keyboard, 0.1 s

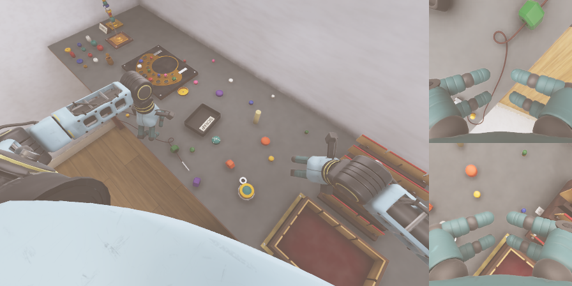R 275 539 232, 4 87 50, 100 0 -8, 14, tips 19 -15 109, 19 15 109, -19 15 109, -19 -15 109. L -222 624 409, -2 100 -2, -19 -2 -98, 24, tips 19 20 109, 19 -20 109, -19 -20 109, -19 20 109. Base. Head 22 60. Camera 675, 0 87 50, 100 0 0

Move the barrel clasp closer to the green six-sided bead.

L> a16 r2 w17 q5 x1
